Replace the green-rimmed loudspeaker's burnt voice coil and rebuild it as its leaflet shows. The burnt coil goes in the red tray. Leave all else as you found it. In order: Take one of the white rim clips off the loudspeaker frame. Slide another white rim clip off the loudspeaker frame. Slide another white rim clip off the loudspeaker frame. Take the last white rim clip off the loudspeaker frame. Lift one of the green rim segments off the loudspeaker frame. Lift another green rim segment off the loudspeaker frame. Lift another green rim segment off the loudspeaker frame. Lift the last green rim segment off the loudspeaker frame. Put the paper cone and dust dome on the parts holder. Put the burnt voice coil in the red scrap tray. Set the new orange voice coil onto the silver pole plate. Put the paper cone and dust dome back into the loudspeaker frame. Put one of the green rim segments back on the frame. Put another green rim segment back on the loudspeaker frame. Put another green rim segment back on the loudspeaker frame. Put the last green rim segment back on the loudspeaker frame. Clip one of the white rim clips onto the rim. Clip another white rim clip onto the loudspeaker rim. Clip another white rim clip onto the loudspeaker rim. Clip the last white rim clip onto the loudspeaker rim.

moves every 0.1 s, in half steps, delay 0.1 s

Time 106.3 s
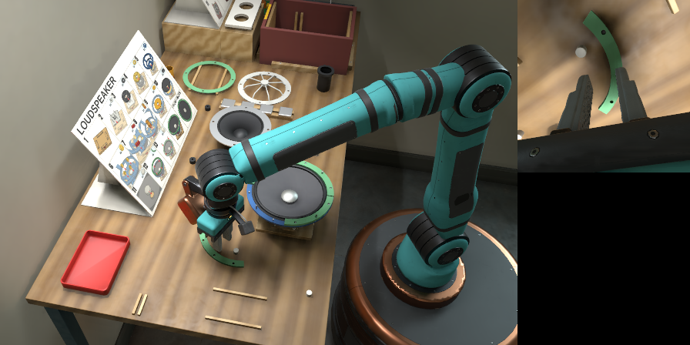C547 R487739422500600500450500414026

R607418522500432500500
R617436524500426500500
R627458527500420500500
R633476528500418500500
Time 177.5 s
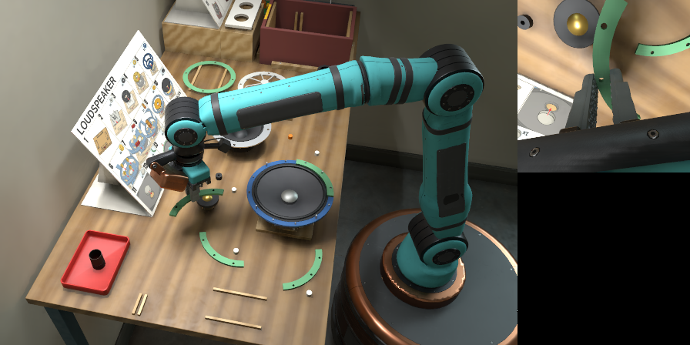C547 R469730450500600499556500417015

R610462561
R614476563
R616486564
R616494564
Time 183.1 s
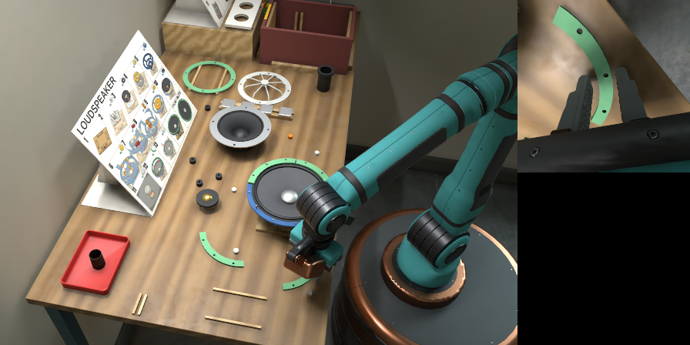C547 R535753408500600500575500434026

hold
hold
hold
R502498501500500500474
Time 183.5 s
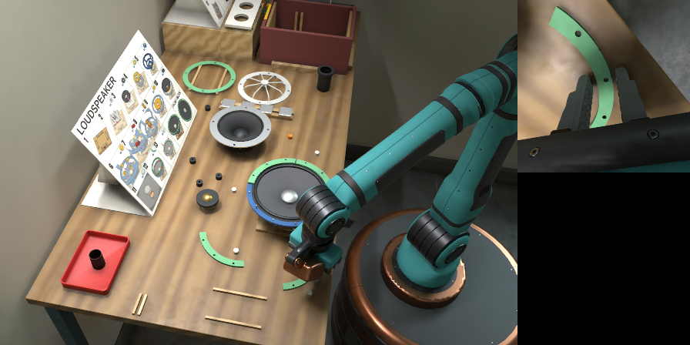C547 R535754408500600500575500434026

hold
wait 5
R502490501
R502478501
R502446501
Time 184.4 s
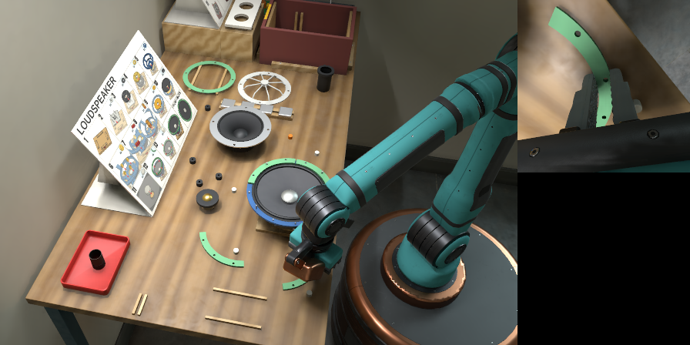C547 R535753408500600500575500434015

R502416501
R504384502
R504368509500502500500
R505374537500510500500
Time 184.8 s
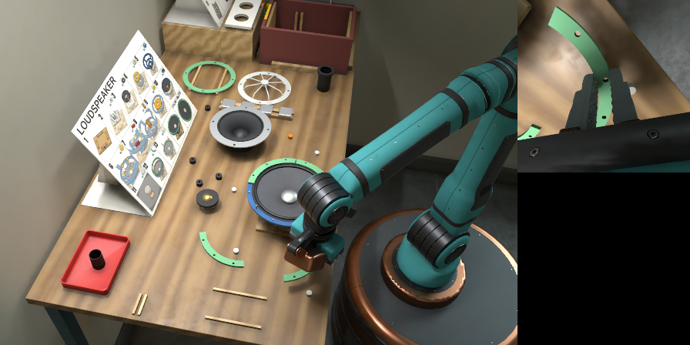C547 R535739408500600500575500434015

R508392568500520500500
R513428605500530500500
R515464622500536500500
R513500608502532501500
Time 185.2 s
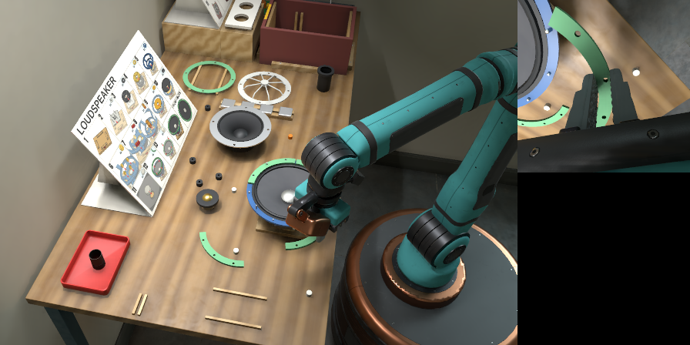C547 R536723420500600499567499426015

R509524578503524499500
R506528542
R503518520
hold
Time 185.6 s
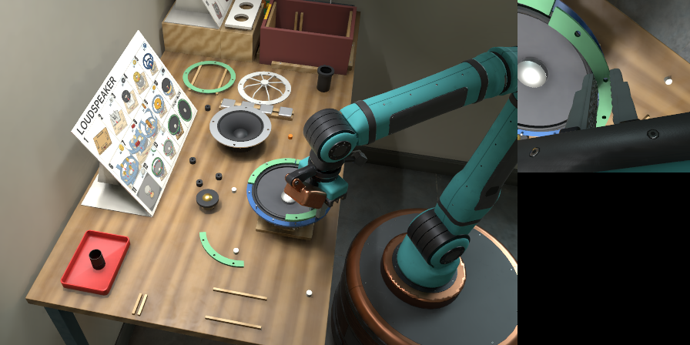C547 R538726432500600500557500418015

hold
hold
R503506499
R503512499499502502500
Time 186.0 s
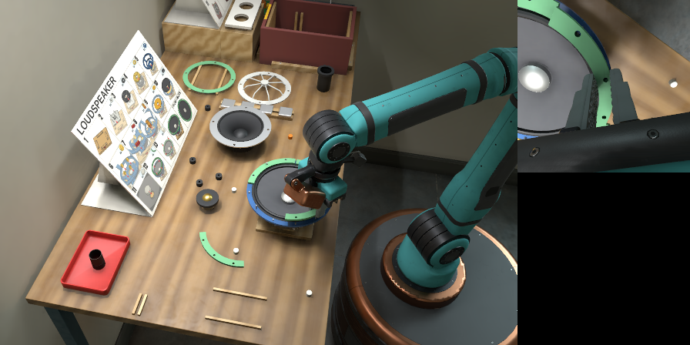C547 R538726433500600500557500418015

R503518499
R502518501
R502516501500500500500
R502514501
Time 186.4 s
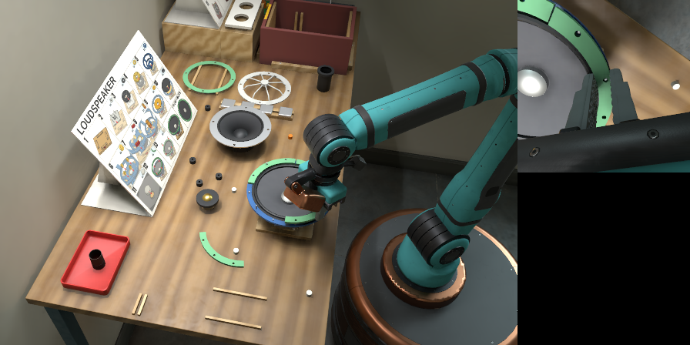C547 R538730433500600500556500417015

hold
hold
hold
R503500499500500500511
hold
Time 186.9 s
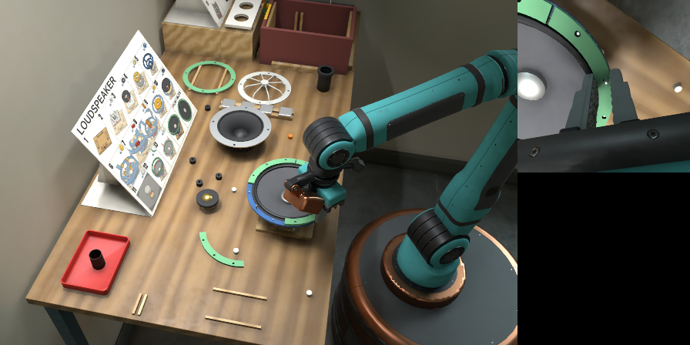C547 R538731433500600500556500417015

hold
hold
R502498501
R502488501
R497476501500502500500
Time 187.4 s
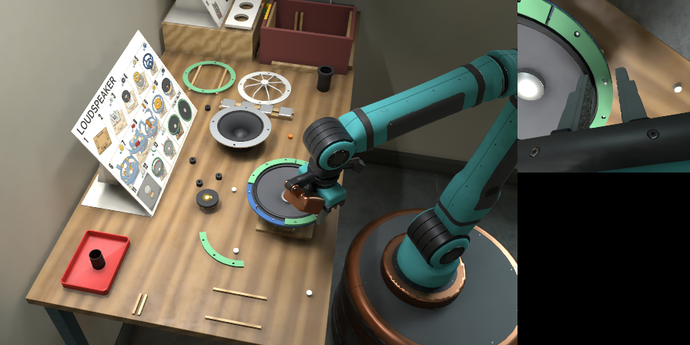C547 R538731432500600500556500417026

R475466495500518500500
R447466489500536500500
R410476480500558500500
R387488477500572500500
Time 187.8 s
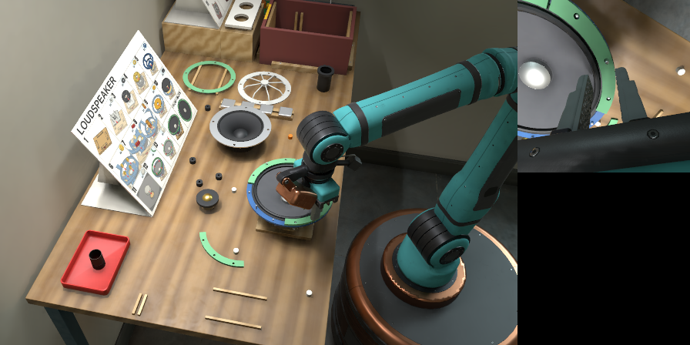C547 R530725431500600500541500409026

R373496473500582500500
R370502474500584500500
R372514475500584500500
R376530477499582502500
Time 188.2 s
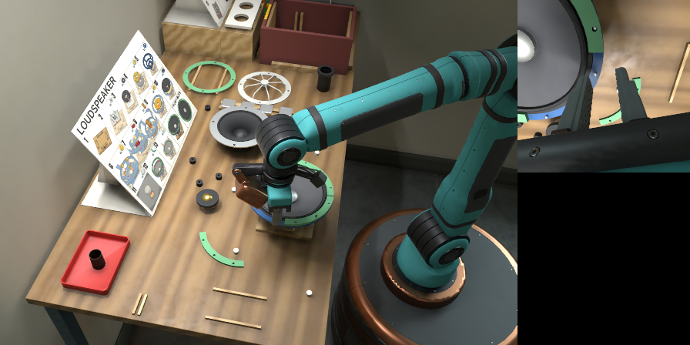C547 R509726426501600500495500400026

R385552477501576503500
R393572479501570503500
R403586481502564501500
R411592483500558500500
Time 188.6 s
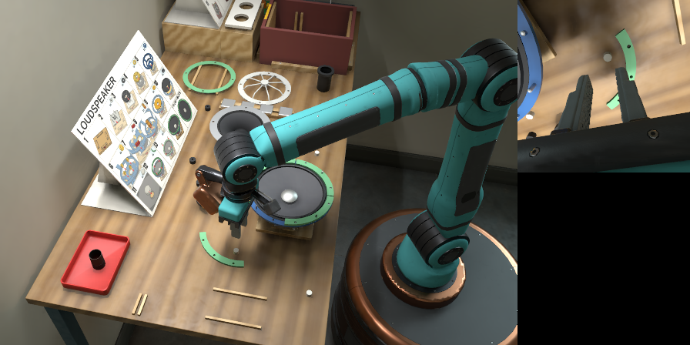C547 R490737422500600500454500411026

R430582486499546502500
R452568492499532502500
R475540495499518502500
R491518500
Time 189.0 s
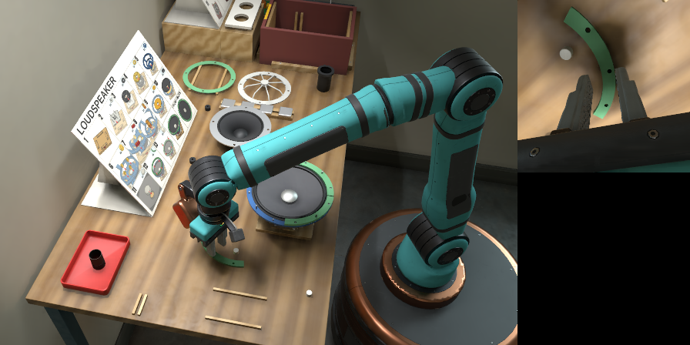C547 R480749420500600500435500424026

hold
hold
hold
R502508501
R502518501
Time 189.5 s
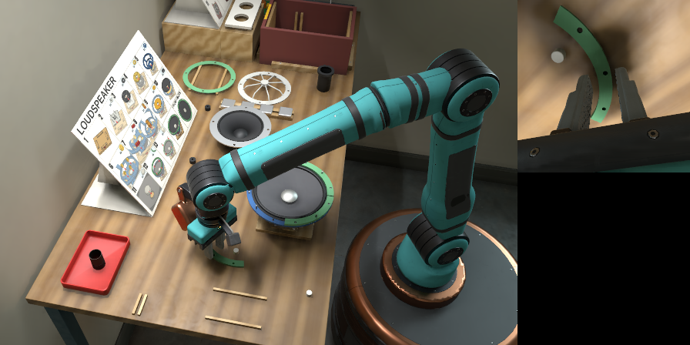C547 R479750420500600500434500425026

R502522501
R502516501
hold
hold
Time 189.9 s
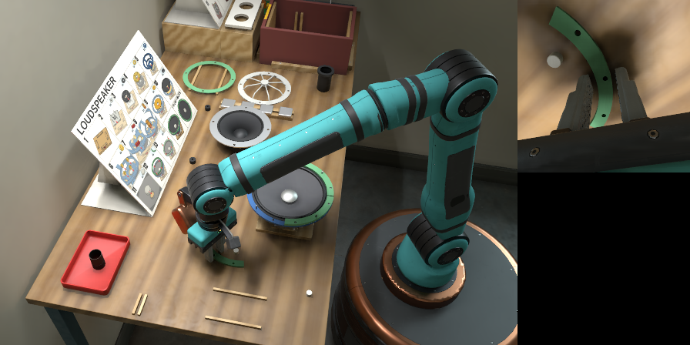C547 R479754420500600500434500424026

R504498502
R504498502500500500474
hold
hold
